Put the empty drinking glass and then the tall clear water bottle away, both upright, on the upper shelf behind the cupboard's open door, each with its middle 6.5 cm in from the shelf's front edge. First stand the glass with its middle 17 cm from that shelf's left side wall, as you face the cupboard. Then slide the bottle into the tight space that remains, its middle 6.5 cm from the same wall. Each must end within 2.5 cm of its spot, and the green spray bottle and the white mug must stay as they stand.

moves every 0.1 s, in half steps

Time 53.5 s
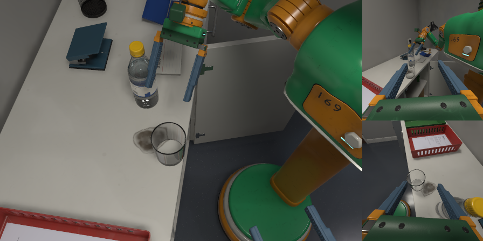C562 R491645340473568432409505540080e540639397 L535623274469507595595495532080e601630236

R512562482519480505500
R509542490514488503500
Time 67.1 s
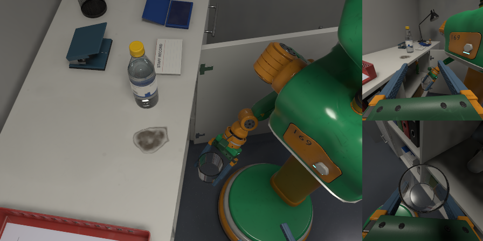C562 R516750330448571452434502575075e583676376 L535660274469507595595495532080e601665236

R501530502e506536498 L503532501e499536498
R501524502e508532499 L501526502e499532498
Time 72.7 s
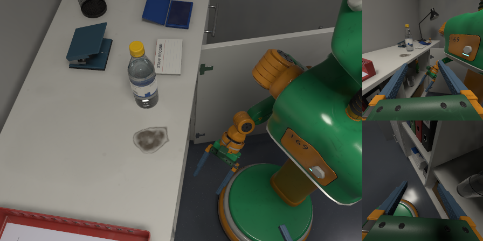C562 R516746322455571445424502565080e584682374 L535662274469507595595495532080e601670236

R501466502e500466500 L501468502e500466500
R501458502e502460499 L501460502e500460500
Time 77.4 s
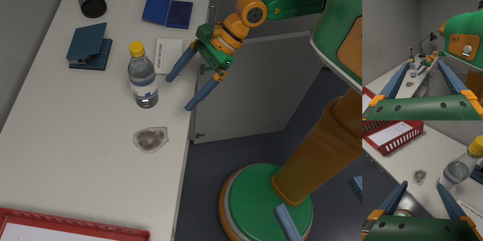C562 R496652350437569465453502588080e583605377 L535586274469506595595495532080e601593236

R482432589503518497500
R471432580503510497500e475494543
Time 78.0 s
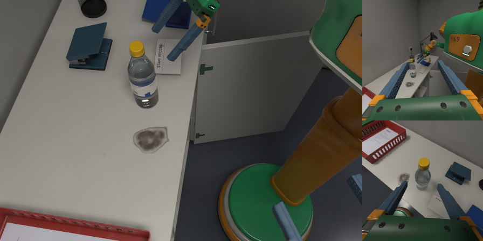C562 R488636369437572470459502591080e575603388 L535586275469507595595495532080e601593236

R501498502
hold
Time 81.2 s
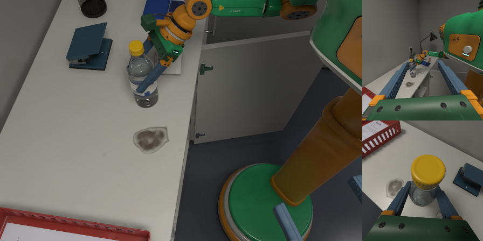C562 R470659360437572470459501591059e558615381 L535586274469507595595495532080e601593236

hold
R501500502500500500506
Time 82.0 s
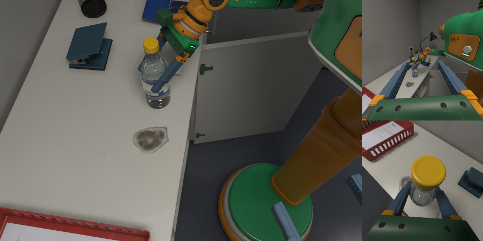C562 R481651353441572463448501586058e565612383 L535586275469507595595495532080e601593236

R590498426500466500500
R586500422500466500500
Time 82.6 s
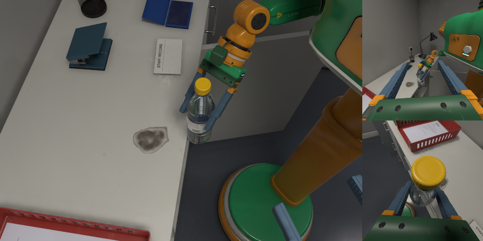C562 R507653328456571445423501563058e580606379 L535586274469507595595495532080e601593236

R567564463497478499500
R549572488499486498500
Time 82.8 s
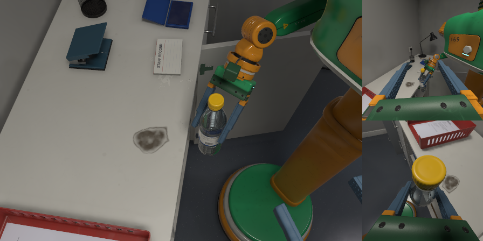C562 R512659325459571443419501559058e582604379 L535586274469507595595495532080e601593236

R532566504
R517538508
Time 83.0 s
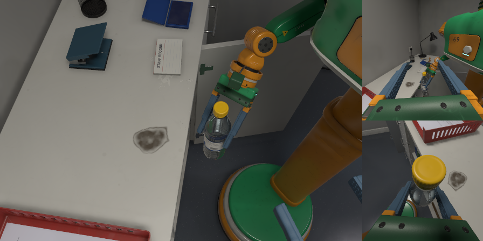C562 R515667325460571442418501557058e581604380 L535586274469507595595495532080e601593236

hold
R503500503
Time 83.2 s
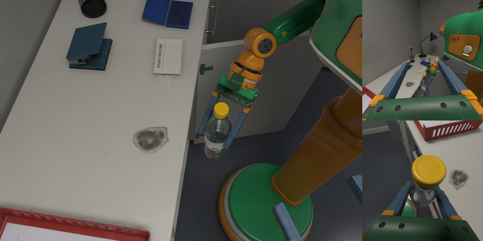C562 R516668325461572442418501557058e581604380 L535586274469507595595495532080e601593236

hold
hold
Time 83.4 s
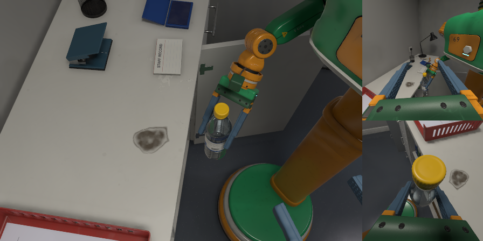C562 R516668325461572442418501557057e581604380 L535586274469507595595495532080e601593236

R501502502 L503504503
R501512502e501514497 L502514504e500514500
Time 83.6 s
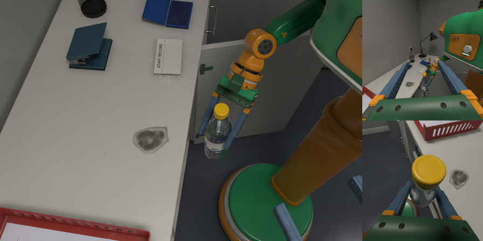C562 R516669325461572442418501557057e581605380 L535587274469507595595495532080e601593236

R501522502e503526497 L501524502e497526499
R501530502e504534498 L503532501e497534499
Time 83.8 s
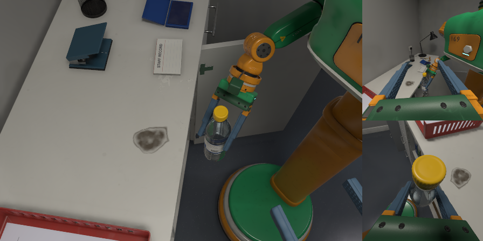C562 R516672325461572442418501557057e581607380 L535590274469507595595495532080e601596236

R503538501e500538500 L503540501e500540500
R503546503e498542501 L503548501e501544502
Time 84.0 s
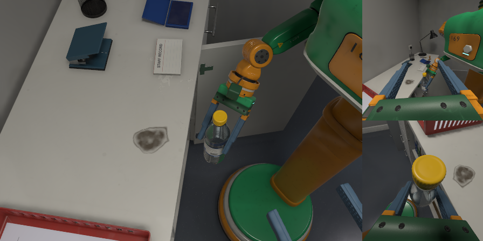C562 R516677325461572442418501557057e581612380 L535595274469507595595495532080e601601236

R502548504e498542501 L503548501e501542502
R501542502e498542501 L502544504e500540500
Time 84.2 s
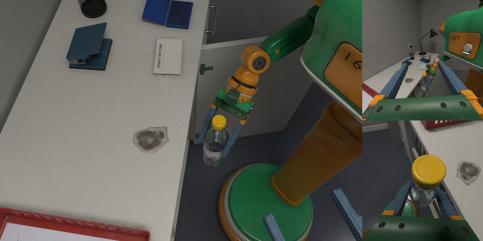C562 R516683325461571442418501557057e581617380 L535601274469506595595495532080e601605236

R503538501e502540499 L502540504e500540500
R503538503e502538499 L503540501e500540500
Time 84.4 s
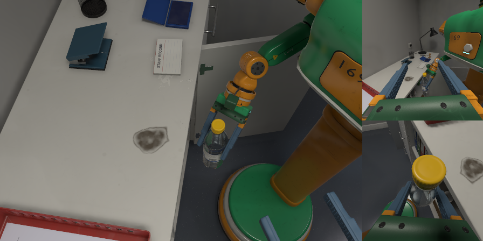C562 R516687325461572442418501557057e581621380 L535605274469507595595495532080e601610236

R503540503e500540500 L503542501e498540501
R501536502e501540502 L503538501e498540501
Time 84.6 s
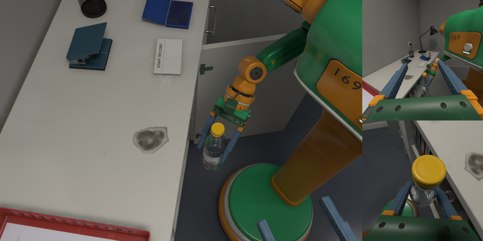C562 R516692325461572442418501557057e581626380 L535610274469507595595495532080e601614236

R501536502e500540500 L501538502e500540500
R501538502e502540499 L501538502e500540500
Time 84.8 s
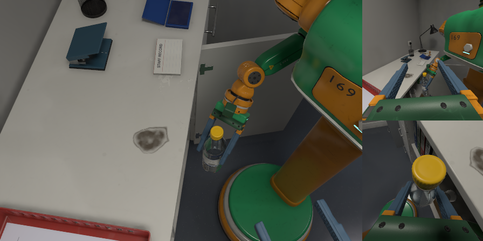C562 R516696325461572442418501557057e581630380 L535614274469507595595495532080e601619236

R503538501e500540500 L503540501e500540500
R503540503e500540500 L503542503e500540500
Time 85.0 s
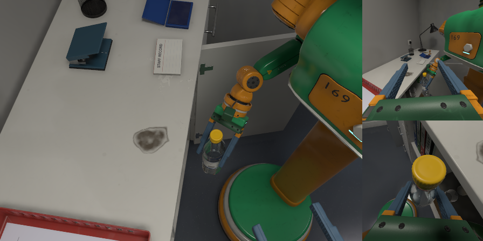C562 R516700325461572442418501557057e581635380 L535617274469507595595495532080e601623236

R503538503e500540500 L503540503e500540500
R501536502e500540500 L501538502e498540501
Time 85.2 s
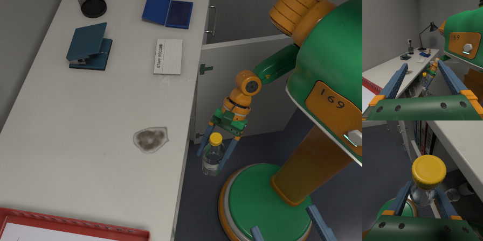C562 R516705325461572442418501557057e581639380 L535623274469507595595495532080e601628236

R501538502e500540500 L501540502e498540501
R501538502e500540500 L501540502e500538500
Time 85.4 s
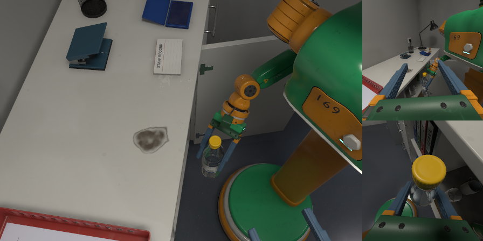C562 R516710325461572442418501557057e581644380 L535628274469507595595495532080e601632236

R503536501e500540500 L503538501e500538500
R503538501e500540500 L503538501e500540500
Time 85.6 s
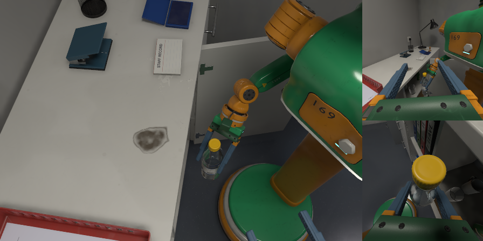C562 R516714325461572442418501557057e581648380 L535632274469507595595495532080e601637236

R501538502e500540500 L503538501e500540500
R501538502e500540500 L501540502e500540500
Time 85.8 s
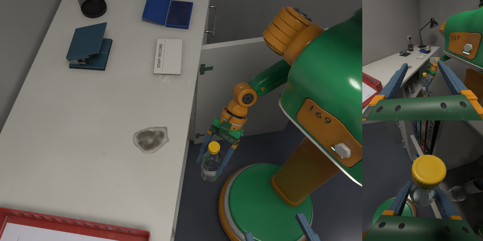C562 R516718325461572442418501557057e581652380 L535636274469507595595495532080e601641236

R501538502e502540499 L501540502e500540500
R503534501e503538501 L503536501e500540500
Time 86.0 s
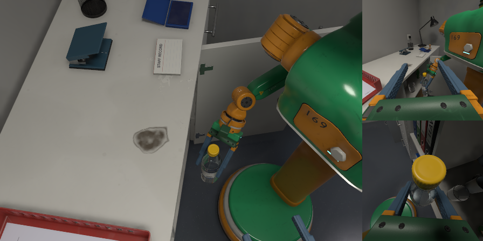C562 R516723325461572442418501557057e581657380 L535641274469507595595495532080e601645236

R503526501e504536500 L503528501e499536498
R501518502e504526500 L503520503e499526498
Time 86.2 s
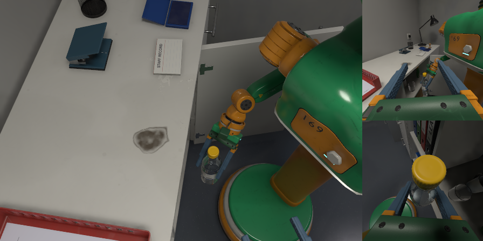C562 R516726325461572442418501557057e581661380 L535644274469507595595495532080e601650236

Re500514500
L501502502
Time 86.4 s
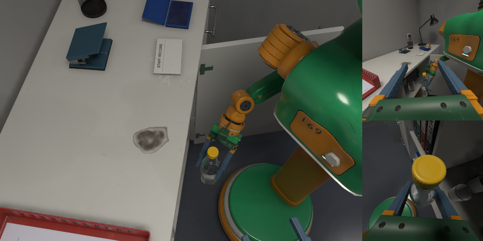C562 R516726325461572442418501557057e581663380 L535644274469507595595495532080e601651236

hold
R503500501
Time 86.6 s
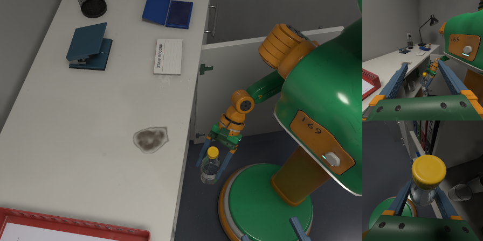C562 R516726325461572442418501557057e581663380 L535644274469507595595495532080e601651236

hold
R501500502
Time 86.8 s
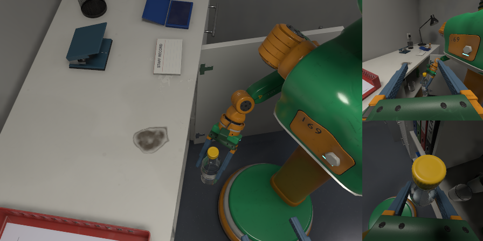C562 R516726325461572442418501557057e581662380 L535644274469507595595495532080e601651236

R488512512500502500500
R468530522500506500500
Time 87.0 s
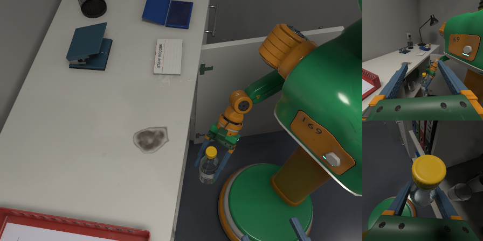C562 R514728327461571442418501558057e580663380 L535644274469507595595495532080e601651236

R450546515500514500500
R436556499500522500500
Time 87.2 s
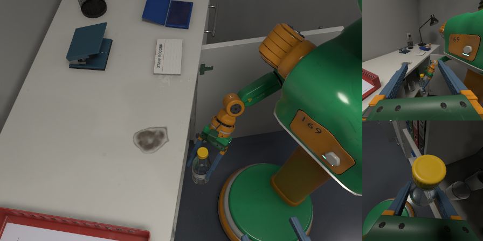C562 R508735328457571444422502562058e575667379 L535644275469507595595495532080e601651236

R430558480500530500500
R428556464502536499500
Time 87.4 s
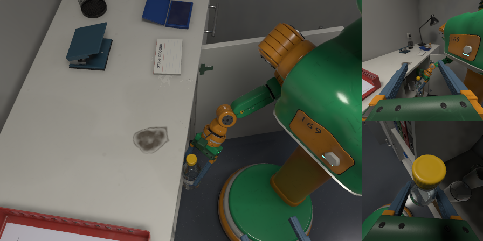C562 R502740326452571448427502569058e571672373 L535644275468507595595495532080e601651236

R425548458502536499500
R422540462500532500500
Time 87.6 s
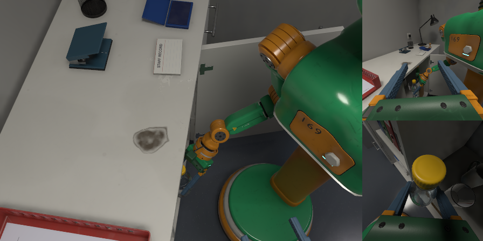C562 R491747320445571457439501580058e566676361 L535644274468507595595495532080e601651236

R418526477499522498500
R414512493499512498500
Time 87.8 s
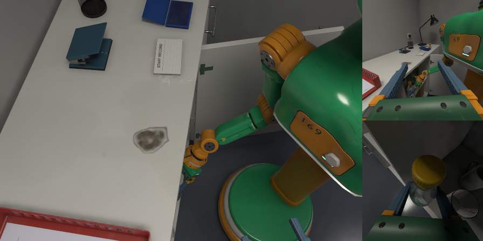C562 R484749317443571460444502583058e558678354 L535644274468507595595495532080e601651236

R424504506500506500500
R438500512
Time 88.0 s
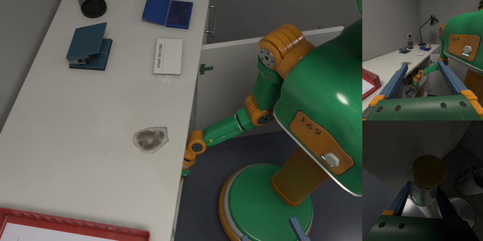C562 R473751318442572461446502584058e550679353 L535644274468507595595495532080e601651236

R452500510
R466504506
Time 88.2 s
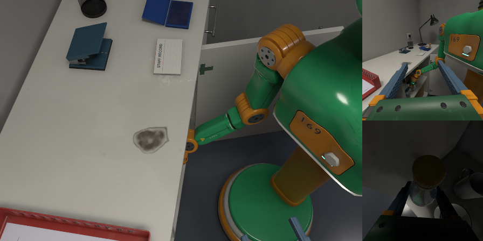C562 R469751319442572461446502584057e544679354 L535644274468507595595495532080e601651236

R482508503
R491512504
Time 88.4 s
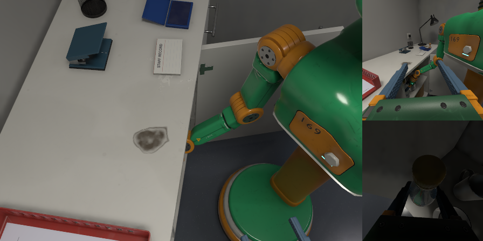C562 R467752319442572461446502584058e540678354 L535644274468507595595495532080e601651236

R495510504
hold
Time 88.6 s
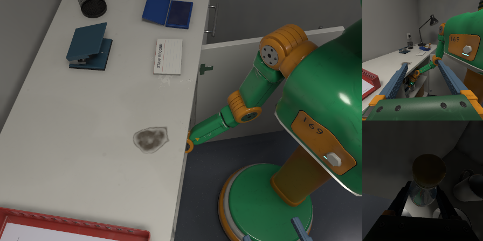C562 R466752319442571461446502584058e538678355 L536644274468506595595495532080e601651236

hold
hold
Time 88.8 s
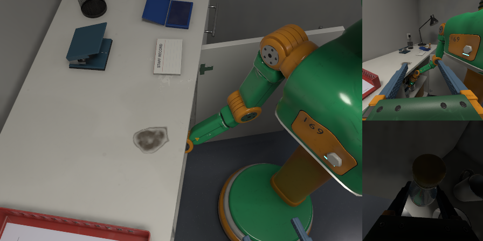C562 R466752319442571461446502584058e538678355 L536644274469506595595495532080e601651236

R500506504502500499518
R504504505
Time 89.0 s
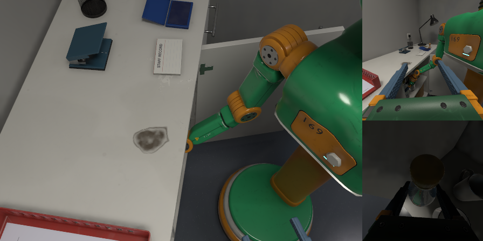C562 R466753319442572461446502584074e538678355 L535644274469507595595495532080e601651236

R521500513
R544492527
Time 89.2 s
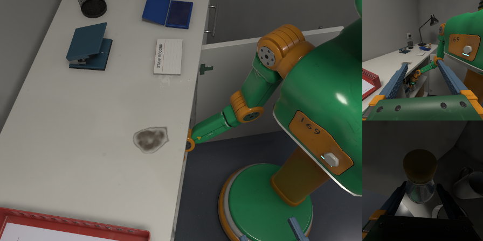C562 R468753320442572461446502584076e541678355 L534644274469507595595495532080e601651236

R565488535
R579486536
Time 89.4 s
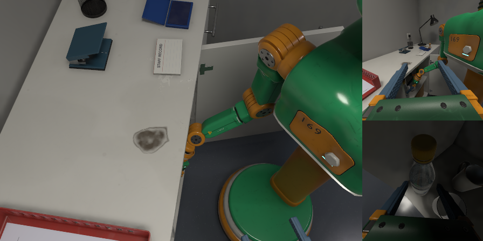C562 R477751325442572462446502584076e549679358 L535644274469507595595495532080e601651236

R588484527
R588484517
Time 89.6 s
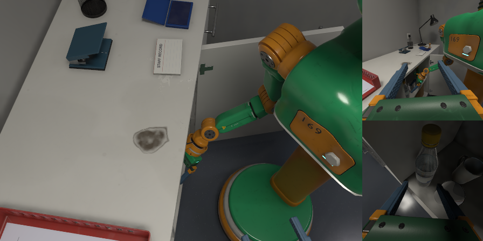C562 R486749328442572462447501585076e559678361 L535644274469507595595495532080e601651236

R555490507e545486520
R519498503500498500500e510494522
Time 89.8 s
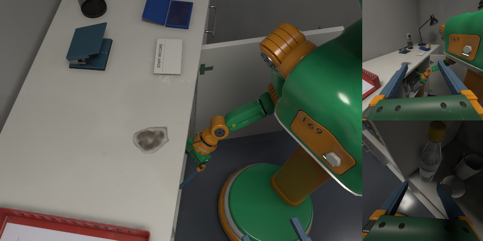C562 R491748328442572462447501584076e565676363 L535644274469506595595495532080e601651236

R513500499500498500504e506498513
R540494487
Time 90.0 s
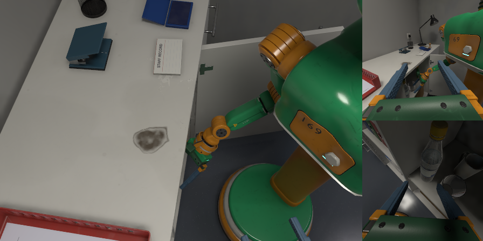C562 R493748328442572461446501584076e566676365 L535644274469507595595495532080e601651236

R557488482
R537492490
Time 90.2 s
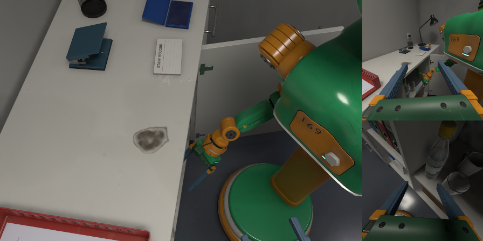C562 R499746326442572462446501584076e572674363 L535644274469507595595495532080e601651236

hold
R500502500
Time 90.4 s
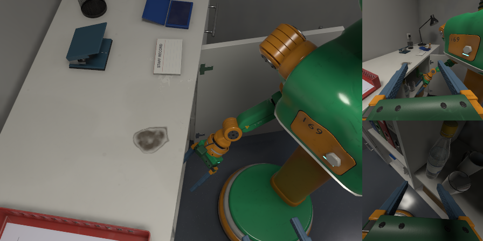C562 R499746326442572462446501584080e572674363 L535644274469507595595495532080e601651236

hold
hold
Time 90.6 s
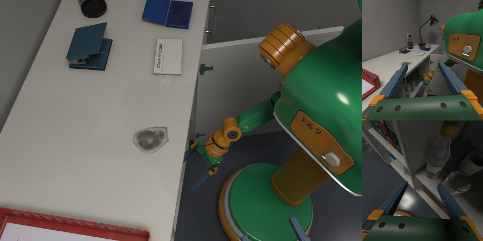C562 R499746326442572462446501584080e572674363 L535644274469507595595495532080e601651236

hold
hold
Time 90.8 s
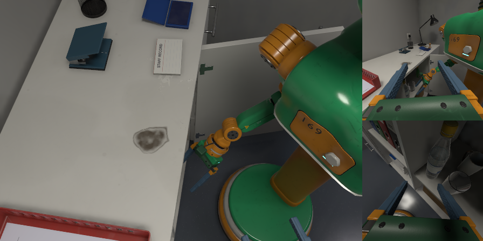C562 R499746326442572462446501584080e572674363 L535644274469507595595495532080e601651236

hold
R501500502
